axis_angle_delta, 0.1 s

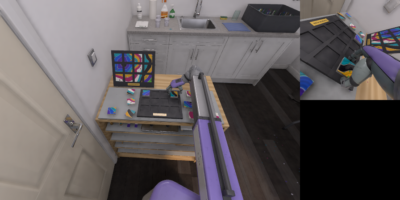R 711 342 41, 0 0 -100, -39 92 0, 65, tips 16 8 122, 24 86 123, 6 88 123, -8 30 73, -17 30 62. Base. Camera 26 207 751, 58 29 -76, 45 -90 0

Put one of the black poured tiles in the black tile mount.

position: 0.1 0.0 0.7; rotation: 0.99 0.15 0.07 0.1; gripper: 6.7; thumb: -0.1 -0.2 0.0; index: 0.0 0.0 0.0; middle: 0.0 -0.1 0.0; ring: 0.0 0.1 0.4; little: 0.0 0.2 0.7
base: 0.0 0.0 0.0
